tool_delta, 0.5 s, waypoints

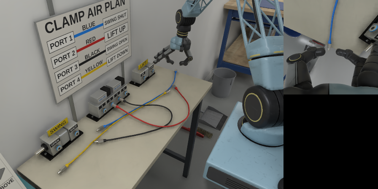R 205 666 1234, -8 100 2, -99 -8 12, 30, tips 0 -28 158, 30 124 157, 0 25 160, -30 125 157. Camera 726, 0 58 81, 100 0 0

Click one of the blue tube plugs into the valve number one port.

R497493552499499507501t500500500i500499501m500500500r500499501
